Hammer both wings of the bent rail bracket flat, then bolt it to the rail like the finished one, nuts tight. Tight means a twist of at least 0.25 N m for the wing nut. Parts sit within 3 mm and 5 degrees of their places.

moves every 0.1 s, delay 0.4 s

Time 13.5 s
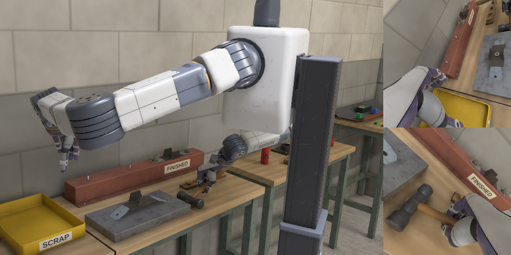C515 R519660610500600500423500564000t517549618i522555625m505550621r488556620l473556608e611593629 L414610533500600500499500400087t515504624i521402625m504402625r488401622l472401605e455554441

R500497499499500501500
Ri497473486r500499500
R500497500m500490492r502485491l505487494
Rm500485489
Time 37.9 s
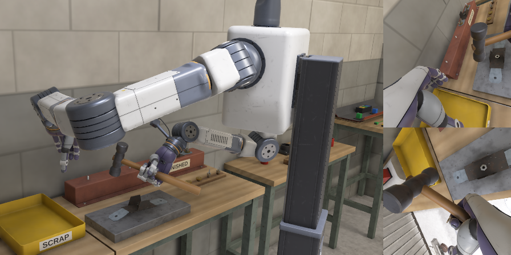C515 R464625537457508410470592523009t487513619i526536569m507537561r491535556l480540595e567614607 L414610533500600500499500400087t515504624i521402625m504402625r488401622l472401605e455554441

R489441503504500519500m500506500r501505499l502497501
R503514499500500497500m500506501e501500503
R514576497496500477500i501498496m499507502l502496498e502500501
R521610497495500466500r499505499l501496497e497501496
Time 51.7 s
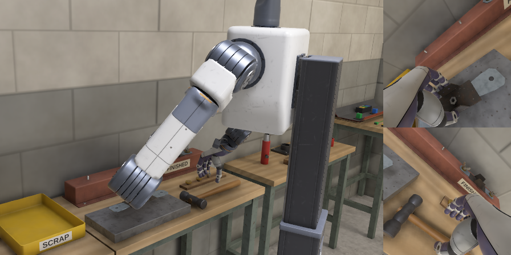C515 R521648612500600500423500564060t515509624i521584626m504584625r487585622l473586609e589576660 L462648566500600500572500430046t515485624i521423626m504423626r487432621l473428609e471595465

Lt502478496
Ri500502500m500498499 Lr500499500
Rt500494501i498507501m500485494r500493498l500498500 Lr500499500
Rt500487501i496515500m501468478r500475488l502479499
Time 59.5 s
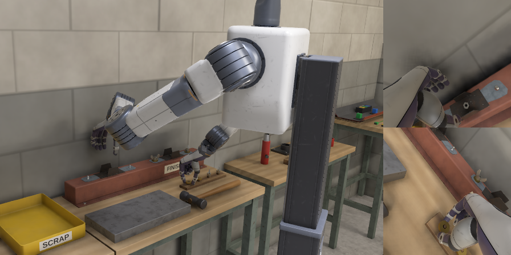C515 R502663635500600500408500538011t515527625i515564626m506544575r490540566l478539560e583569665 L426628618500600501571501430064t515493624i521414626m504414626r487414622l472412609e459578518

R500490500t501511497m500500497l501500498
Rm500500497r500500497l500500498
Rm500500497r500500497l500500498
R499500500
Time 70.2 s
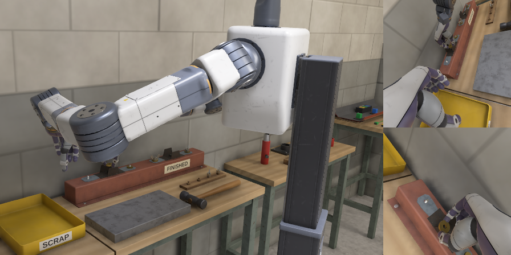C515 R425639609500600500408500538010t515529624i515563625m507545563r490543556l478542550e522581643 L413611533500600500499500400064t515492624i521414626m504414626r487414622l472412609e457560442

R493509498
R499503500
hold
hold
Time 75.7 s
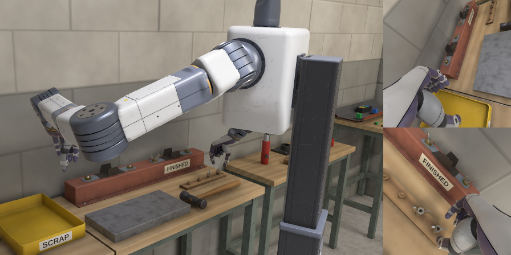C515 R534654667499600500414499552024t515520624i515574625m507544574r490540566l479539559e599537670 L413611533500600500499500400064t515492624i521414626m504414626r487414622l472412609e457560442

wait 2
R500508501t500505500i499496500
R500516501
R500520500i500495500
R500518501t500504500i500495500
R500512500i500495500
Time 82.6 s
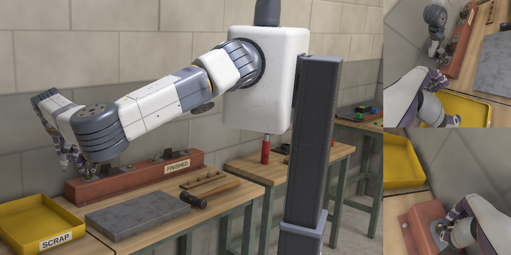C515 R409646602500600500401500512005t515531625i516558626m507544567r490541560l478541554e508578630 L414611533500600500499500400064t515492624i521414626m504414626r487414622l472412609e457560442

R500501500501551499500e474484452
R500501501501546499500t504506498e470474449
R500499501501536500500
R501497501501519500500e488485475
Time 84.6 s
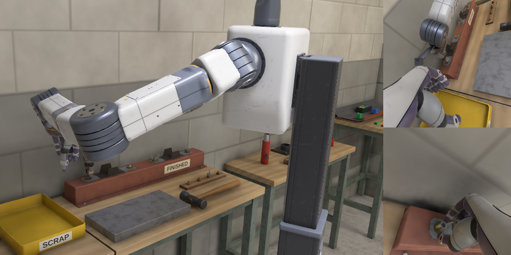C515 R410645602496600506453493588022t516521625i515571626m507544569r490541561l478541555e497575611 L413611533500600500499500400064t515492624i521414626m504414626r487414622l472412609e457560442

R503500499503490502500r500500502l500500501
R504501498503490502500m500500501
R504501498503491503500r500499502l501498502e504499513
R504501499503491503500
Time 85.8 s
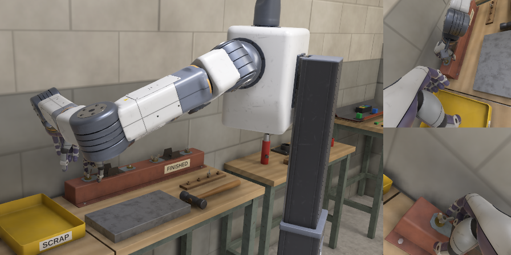C515 R414646600483597515426478564041t515508625i515585626m506544574r490540566l479539560e504576624 L413611533500600500499500400064t515492624i521414626m504414626r487414622l472412609e457560442

R505500502
R511500503
R516501499
R517501492
R513501485
R507500480i500495500
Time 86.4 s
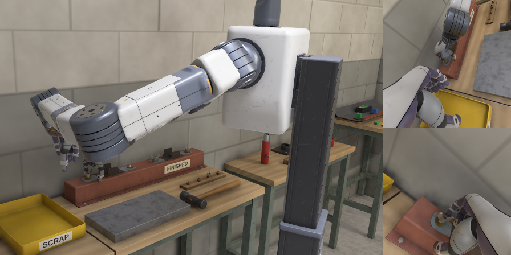C515 R415646600483597514426478563041t515509625i515585626m506544574r490540566l479539560e504577625 L413611533500600500499500400064t515492624i521414626m504414626r487414622l472412609e457560442

R498500477500500500500i500494500e492501484
R489500479i501493500e489498480
R481500485i502493500
R477500493i502496500
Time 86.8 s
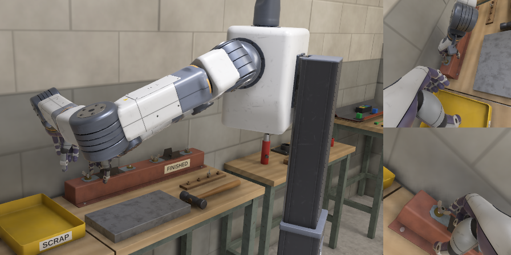C515 R420646598483597515426478564043t515509625i515589625m506544574r490540566l479539560e507578627 L413611533500600500499500400064t515492624i521414626m504414626r487414622l472412609e457560442

R478500504i502500500
R483500514
R493500521i501504500
R501500523i501506501
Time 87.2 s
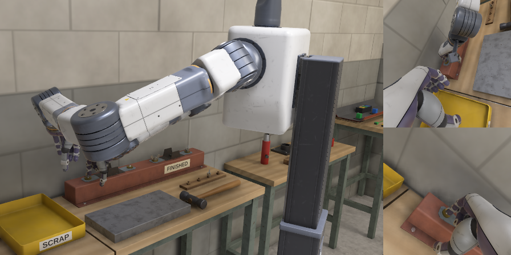C515 R417646591483597515427478564039t515509625i514582625m506544574r490540566l479539560e503578620 L414610533500600500499500400064t515492624i521414626m504414626r487414622l472412609e457560442

R511500520i500507501
R517500514i499507500e509499522
R521501506
R521501498i498502499
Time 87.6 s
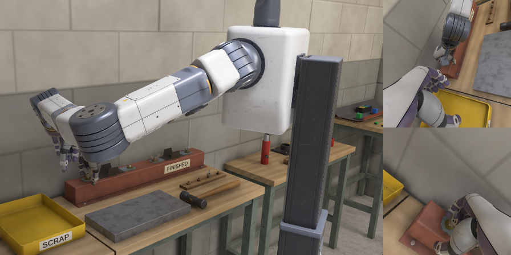C515 R411646595483597515426478563038t515509625i516579625m506544574r490540566l479539560e501577619 L413611533500600500499500400064t515492624i521414626m504414626r487414622l472412609e457560442

R517501488i498499500
R511500481i498496500
R502500477i498494500
R493500477i499492500
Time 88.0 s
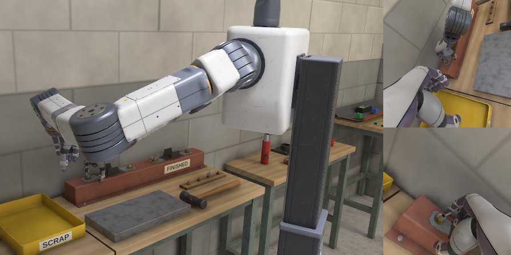C515 R416646600483597515426477563042t515509625i517588626m506544574r490540566l479539560e505577626 L413611533500600500499500400064t515492624i521414626m504414626r487414622l472412609e457560442

R484500483i501492501
R478500486i503492501
R475502497e489493486
R478502507i503499500
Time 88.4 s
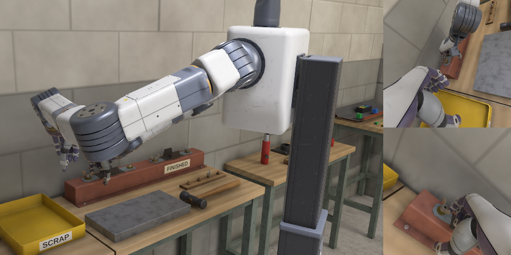C515 R421647595483597515426477564044t515509625i513591625m506544574r490540566l479539560e506579625 L413611533500600500499500400064t515492624i521414626m504414626r487414622l472412609e457560442

R488500519i502503500
R498499523i501505500
R508499522i500506500
R515500517i499506500
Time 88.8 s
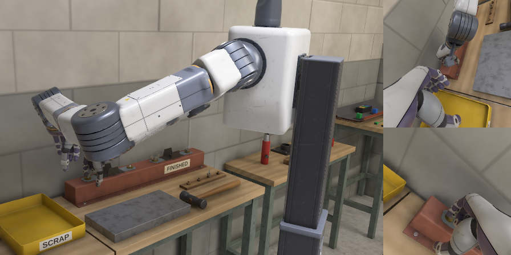C515 R414647591483597515427478564038t515509625i514580625m506544574r490540566l479539560e502578618 L414611533500600500499500400064t515492624i521414626m504414626r487414622l472412609e457560442

R520501508i498506500
R522501500
R519500490e505502506
R514500484i498498500e500502497
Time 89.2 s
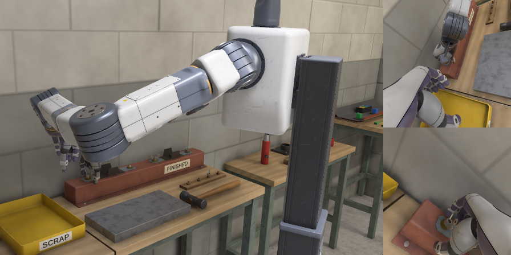C515 R412647598483597515426478563038t515509625i517581625m506544574r490540566l479539560e503577622 L413611533500600500499500400064t515492624i521414626m504414626r487414622l472412609e457560442

R504500479i499495500e495502488
R496500477i499493500e493502482
R487500480i501492500e490500479
R480500484i503492501e490498479
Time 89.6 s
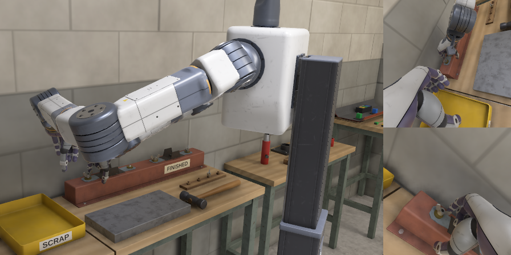C515 R419647599483597515426477563043t515509625i516591625m506544574r490540566l479539560e507578627 L413611533500600500499500400064t515492624i521414626m504414626r487414622l472412609e457560442

R475501491i503494501e490496483
R477501504i503498501
R485500517
R494500522i501505500
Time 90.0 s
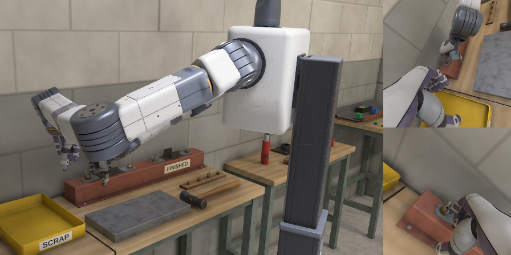C515 R420647594484597516428477565041t515509625i512587625m506544574r490540566l479539560e504579622 L414610534500600500499500400064t515492624i521414626m504414626r487414622l472412609e456560443

R505500523i501506500
R512500519i500507500
R518500511i499507500
R521500504i498505499
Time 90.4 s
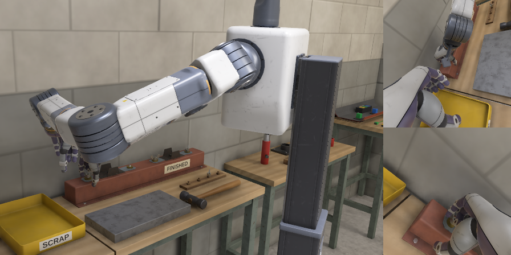C515 R411647593483597515426478564037t515509625i516579626m506544574r490540566l479539560e501577618 L413611533500600500499500400064t515492624i521414626m504414626r487414622l472412609e457560442

R520501493e506502508
R516501486i497499499
R508500479i498496500
R499500477i499494501
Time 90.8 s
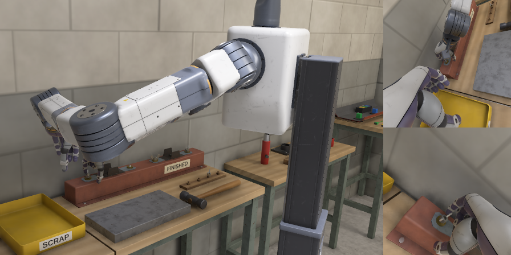C515 R415647600483597514426478563041t515509625i517586626m506544574r490540566l479539560e505578625 L413611533500600500499500400064t515492624i521414626m504414626r487414622l472412609e457560442

R489499479i500492501
R482499484i502492501
R476500489i503493501
R475501501500498500500i503497500
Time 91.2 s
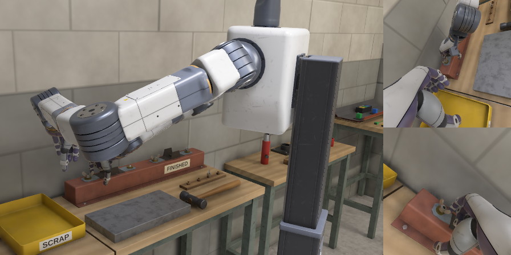C515 R421647596483597515426477564044t515509625i514592624m506544574r490540566l479539560e506579626 L413611533500600500499500400064t515492624i521414626m504414626r487414622l472412609e457560442

R483501514500494500500
R493500523500490500500i502504500e504492523
R504499528499489499500i501505500e510491535
R512499526497488497500i500506500e513491538
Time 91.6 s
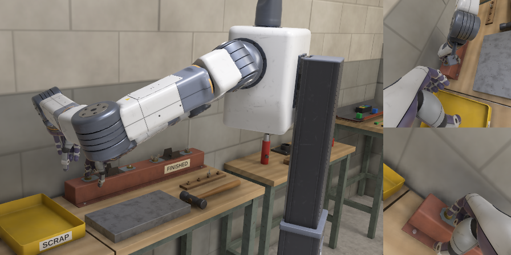C515 R416647591483597515427477564039t515509625i513581625m506544574r490540566l479539560e503579618 L414610533500600500499500400064t515492624i521414626m504414626r487414622l472412609e457560442

R518499519497488495500i499506500
R522498511497489494500i498505500
R522498500497489494500
R519498493497488494500i497499500
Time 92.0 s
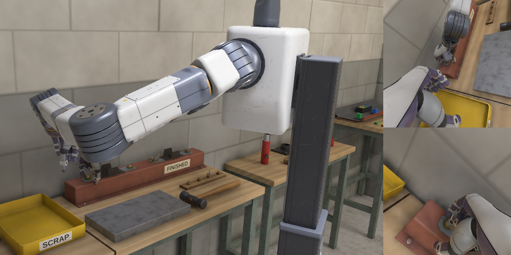C515 R412647599482598512419479554038t515509625i517581625m506544574r490540566l479539560e505575628 L413611533500600500499500400064t515492624i521414626m504414626r487414622l472412609e457560442

R512499486498488495500i498496500
R503499482499488497500i499493501
R494499482500488499500i501491501
R486500482499487500500i503491501
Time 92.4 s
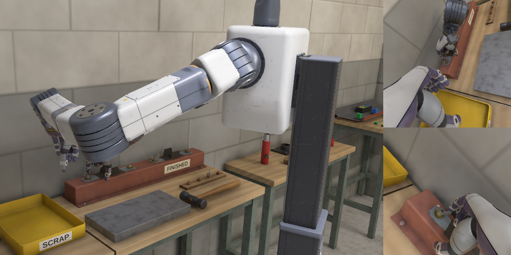C515 R420646602487599506411486543043t515509625i516590625m506544574r490540566l479539560e510573637 L413611533500600500499500400064t515492624i521414626m504414626r487414622l472412609e457560442

R481501485498485500500i503494500e489492493
R479502497499486499500i503499500e490489497
R483501509500487500500i502503500e494488503
R489500516500487500500i501505500e498489507
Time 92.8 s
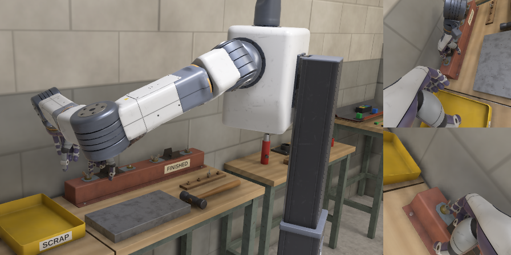C515 R422646599491600504405491530042t515509625i512587625m506544574r490540566l479539560e510572639 L414611534500600500499500400064t515492624i521414626m504414626r487414622l472412609e457560443

R495500520500488500500i500506500
R498499519500489500500i500506500
R500500512500493500500i499505500
R499500506i498504500
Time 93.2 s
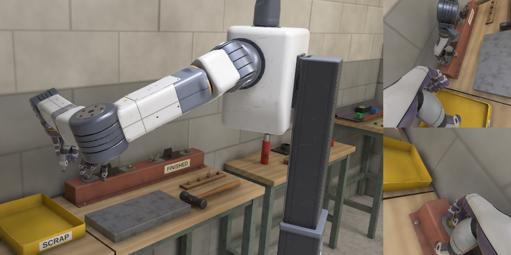C515 R415646596491600501401491511037t515509625i516579625m506544574r490540566l479539560e506568637 L413611532500600500499500400064t515492624i521414626m504414626r487414622l472412609e457560442

hold
hold
Ri498501500
R501500503
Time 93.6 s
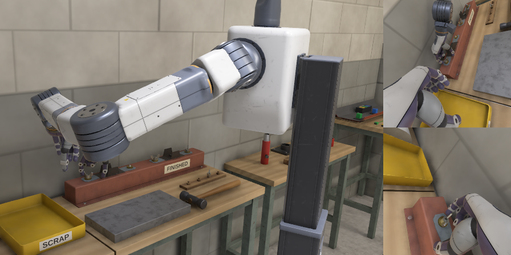C515 R414646602491600500400491496040t515509625i517584626m506544574r490540566l479539560e507564641 L414611533500600500499500400064t515492624i521414626m504414626r487414622l472412609e457560442

R502501505i498500499
R502501507i498499499
R503501508
R504501508i498498500
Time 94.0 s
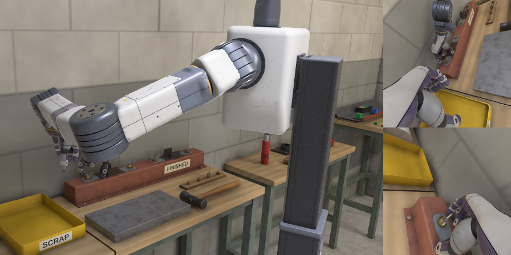C515 R414646602491600499400491496041t515509625i516587626m506544574r490540566l479539560e507564641 L413611533500600500499500400064t515492624i521414626m504414626r487414622l472412609e457560442

R504501508i498497500
R505501508
R505501508i498495500
R506501508
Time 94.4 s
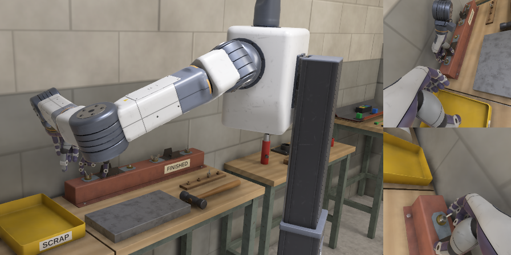C515 R414646604491600499401491495042t515509625i515587625m506544574r490540566l479539560e508564642 L413611533500600500499500400064t515492624i521414626m504414626r487414622l472412609e457560442

R507501508i499493500
R508501507i499491500
R500500500500500500500i498489500
Ri498487500
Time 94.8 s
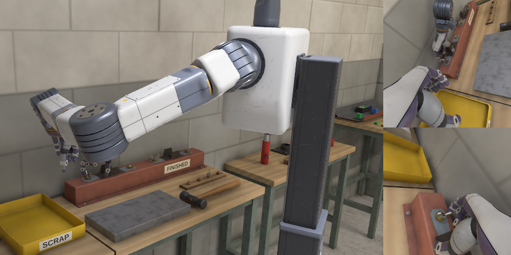C515 R416646605491600499401491495043t515509625i515590625m506544574r490540566l479539560e510564644 L413611533500600500499500400064t515492624i521414626m504414626r487414622l472412609e457560442

Ri499486500
R502500502i500488500
hold
Ri500488500
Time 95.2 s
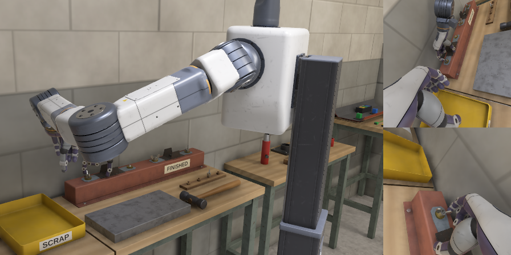C515 R417646606491600499401491495044t515509625i515591625m506544574r490540566l479539560e510564645 L413611533500600500499500400064t515492624i521414626m504414626r487414622l472412609e457560442

hold
R506500504500501498500i501488500
R509501506500501496500i501487500
R511500506501501493500
R512500505501501491500i500484500
R510500504501501493500i500482500
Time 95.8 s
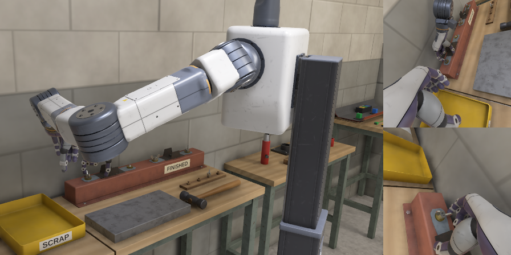C515 R416646605491600499401491494042t515509625i514588625m506544574r490540566l479539560e510564644 L413611533500600500499500400064t515492624i521414626m504414626r487414622l472412609e457560442

Ri500478500
Ri501476499
Ri501474499
Ri501473498
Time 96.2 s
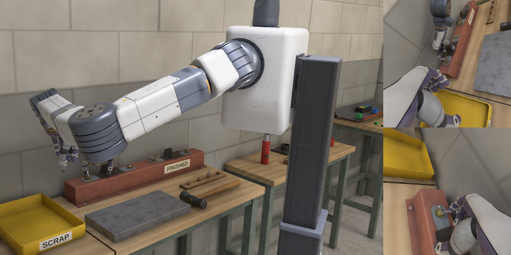C515 R418645606500600499400500494045t515509625i515593625m506544574r490540566l479539560e508560645 L413611533500600500499500400064t515492624i521414626m504414626r487414622l472412609e457560442

Ri501472498
R509502503501500498500i501471498
R512502502501500497500i501470497
R515502501500501496500i501469497
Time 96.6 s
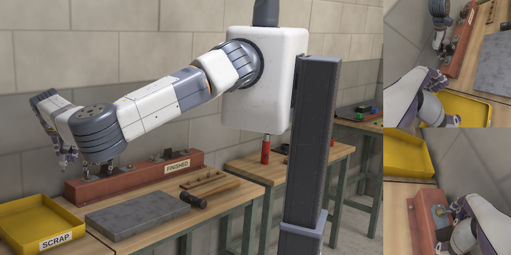C515 R418645606500600499400500494044t515509625i515592625m506544574r490540566l479539560e508560645 L413611533500600500499500400064t515492624i521414626m504414626r487414622l472412609e457560442

R517502500i502468497
R518502500i503465496
Ri503462496
Ri504460496
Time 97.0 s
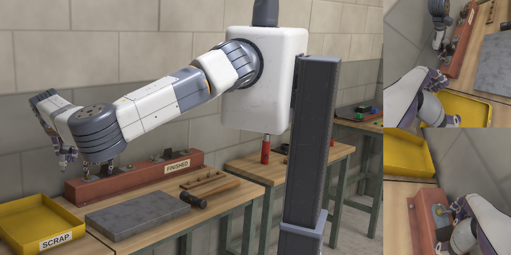C515 R419645606502600500400502494044t515509625i514592625m506544574r490540566l479539560e508560645 L413611533500600500499500400064t515492624i521414626m504414626r487414622l472412609e457560442

Ri504458496
hold
hold
hold
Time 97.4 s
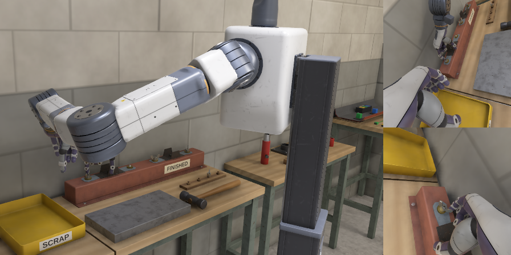C515 R420645606503600499400503495046t515509625i513596624m506544574r490540566l479539560e509559646 L412611533500600500499500400064t515492624i521414626m504414626r487414622l472412609e457560442

hold
hold
hold
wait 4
R504501500500500502500t500502500i503473501e500500500
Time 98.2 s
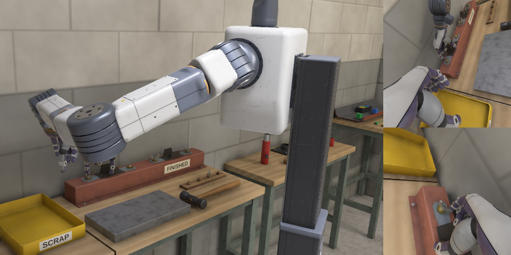C515 R420645606503600499400503495046t515509625i514596624m506544574r490540566l479539560e509559646 L412611533500600500499500400064t515492624i521414626m504414626r487414622l472412609e457560442

R495499501500500506500t500510500i502489502
R488495502500500509500i501496501
R486490503499500509500t500501500i500496500
R498481507499502506500t501513498i501481499m500500498r500501498l500500498
R517478513500504502500t502529492i503465494m500500497r500500497l500500497
R536484519500506500500t499500500i500499500m500500501r499500500l500500501
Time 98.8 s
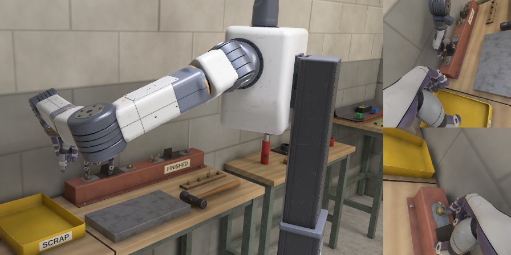C515 R419645606500600499400500495040t515511625i515590626m506544574r490540566l479539560e508560645 L413611533500600500499500400064t515492624i521414626m504414626r487414622l472412609e457560442

R548495523500507499500t499496501i499500500m500500502l500500502e537498533
R553503526499508499500t499485503i498511502m500500502r500500502l500500502e541500531
R553504526499508499500t500494501
R552504526500508498500
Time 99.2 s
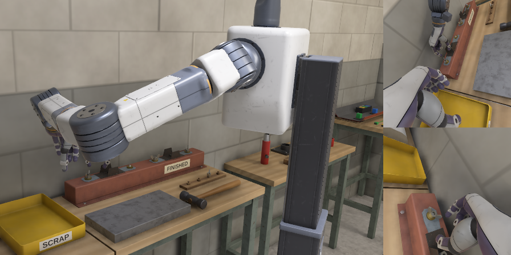C515 R418639609491600499400491498015t516527623i516570625m506544573r490540564l479539558e513559650 L413611533500600500499500400064t515492624i521414626m504414626r487414622l472412609e457560442

R552505526500508498500
R552506526500508498500
R552506526499508498500e545495517
R552507526499508498500e543492514
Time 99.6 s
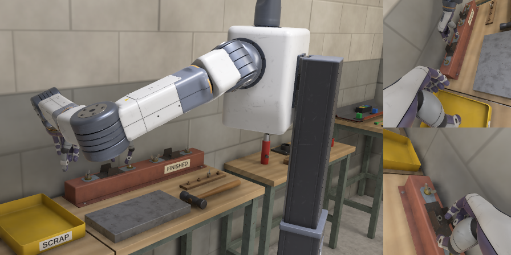C515 R439638619492600500401492508022t515521624i515573625m506544574r490540566l479539560e529559662 L414611533500600500499500400064t515492624i521414626m504414626r487414622l472412609e457560442

R552509526500508498500e544491512
R552510525500508499500e544491509
R551511525500508499500
R551512525500508498500
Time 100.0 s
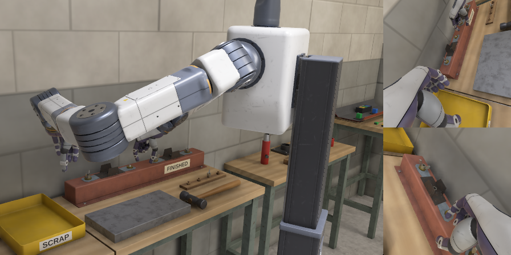C515 R461640628494600500402494520024t515520624i515574625m506544574r490540566l479539560e549559669 L413611533500600500499500400064t515492624i521414626m504414626r487414622l472412609e457560442

R552513526500508498500
R552514526500508499500
R551514525499508499500
R550514525499508498500
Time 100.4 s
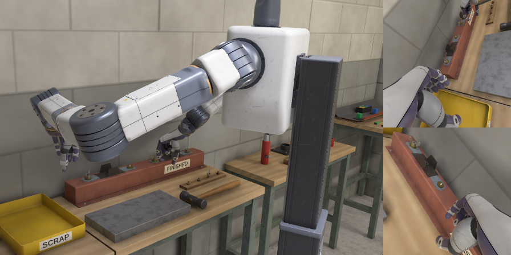C515 R485644639496600500405496532024t515520624i515574625m506544574r490540566l479539560e571554673 L413611533500600500499500400064t515492624i521414626m504414626r487414622l472412609e457560442

R549513525500508498500
R541511521500507499500
R530508516500505499500
R517505509
